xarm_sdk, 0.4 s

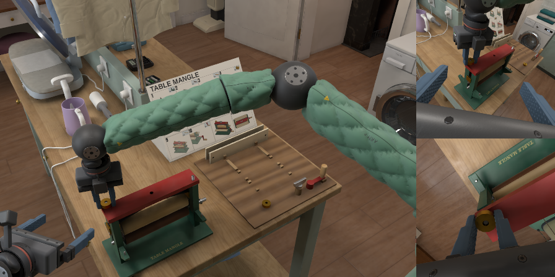R 778 335 226, 0 0 -100, -37 -93 0, 27. L 629 471 365, 53 -76 -37, -82 -58 0, 110. Base. Camera 1 536 1032, 64 -45 -62, -58 -81 -1
right.set_servo_cartesian([778.3, 335.3, 225.5, -179.9, 0.0, -21.4])
right.set_gripper_position(208)
left.set_servo_cartesian([629.4, 470.7, 364.7, 179.7, -68.2, -54.5])
left.set_gripper_position(850)
base.move(0.0, 0.0, 0.0)

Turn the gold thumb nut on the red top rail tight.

right.set_servo_cartesian([778.0, 336.2, 225.9, -180.0, 0.0, -69.6])
right.set_gripper_position(0)
left.set_servo_cartesian([629.2, 470.7, 364.8, 179.7, -68.1, -54.6])
